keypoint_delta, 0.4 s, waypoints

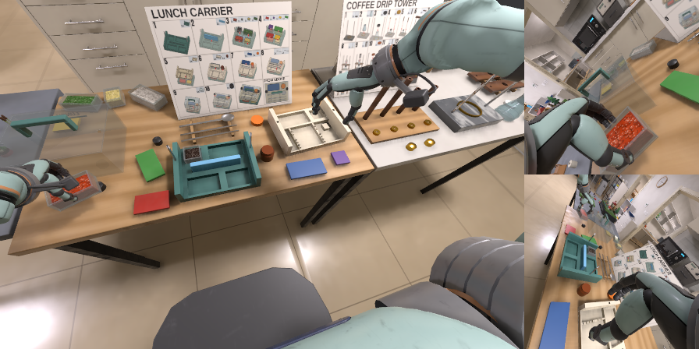R 172 295 332, 0 100 0, -90 0 44, 56, tips 12 5 105, 18 73 106, 3 73 105. L -406 414 196, -5 100 8, 60 9 -80, 47, tips 13 -7 104, 18 -66 105, 3 -67 105. Base. Camera 507, 5 86 50, 100 -6 0

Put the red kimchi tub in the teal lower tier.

R500500500496500502504500498t500500500i499500500m500500500 L640482528486499508521501495t501485499i500509499m500505499 B500500500
